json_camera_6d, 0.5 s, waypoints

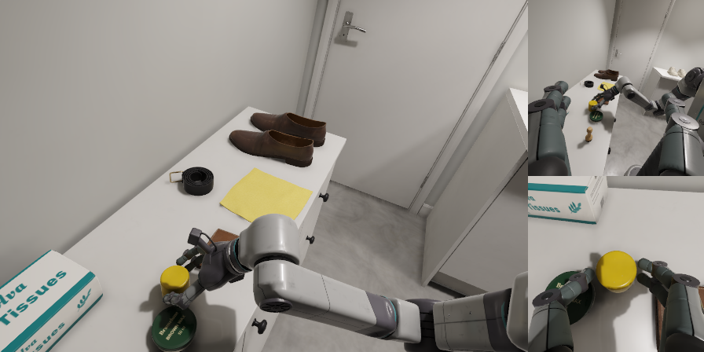R -165 202 614, -78 41 48, 19 -58 80, 60, tips 0 -39 145, 12 38 146, -12 38 146. L -161 191 133, 30 -52 80, 95 16 -26, 126, tips 0 75 145, 12 -74 147, -12 -74 147. Camera 603, 11 -77 -63
{"right": {"position": [-0.165, 0.202, 0.614], "rotation": [-0.603, -0.706, -0.371, 0.186, -0.577, 0.796], "gripper": 0.060, "thumb": [0.000, -0.039, 0.145], "index": [0.012, 0.038, 0.146], "middle": [-0.012, 0.038, 0.146]}, "left": {"position": [-0.161, 0.191, 0.133], "rotation": [-0.006, -0.842, -0.539, 0.953, 0.159, -0.260], "gripper": 0.126, "thumb": [0.000, 0.075, 0.145], "index": [0.012, -0.074, 0.147], "middle": [-0.012, -0.074, 0.147]}}

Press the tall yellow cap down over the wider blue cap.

{"right": {"position": [-0.141, 0.153, 0.570], "rotation": [-0.603, -0.706, -0.370, 0.186, -0.576, 0.796], "gripper": 0.080, "thumb": [0.000, -0.049, 0.145], "index": [0.012, 0.048, 0.146], "middle": [-0.012, 0.048, 0.146]}, "left": {"position": [-0.161, 0.192, 0.133], "rotation": [-0.006, -0.842, -0.540, 0.953, 0.160, -0.259], "gripper": 0.126, "thumb": [0.000, 0.075, 0.145], "index": [0.012, -0.074, 0.147], "middle": [-0.012, -0.074, 0.147]}}
